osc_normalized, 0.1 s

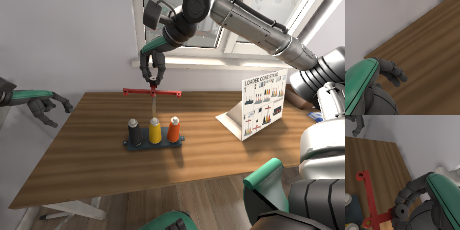R 501 -161 290, 0 1 -100, 91 42 0, 20, tips 14 30 124, 24 64 125, 6 66 125, -10 40 59, -21 40 54. L 600 159 143, -11 -19 -98, -88 48 0, 58, tips 15 -10 125, 24 -83 126, 6 -83 126, -10 -40 66, -22 -40 59. Base. Head -28 34. Camera 164 -41 475, 61 -38 -69, -45 -89 9

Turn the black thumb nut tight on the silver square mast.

[0.000, 0.000, 0.000, -0.001, 0.007, -0.336, 0.89, 0.001, -0.013, 0.006, 0.000, 0.000, 0.000, 0.000, 0.007, 0.006, 0.000, 0.000, 0.000, -0.002, 0.005, -0.007, 0.000, 0.000, 0.000, 0.000, 0.000, 0.000, -0.21, 0.000, 0.000, 0.000, 0.000, 0.000, 0.000, 0.000, 0.000, 0.000, 0.000, 0.000, 0.000, 0.000, 0.000, 0.000, 0.000, 0.000, 0.000, 0.000, 0.000]
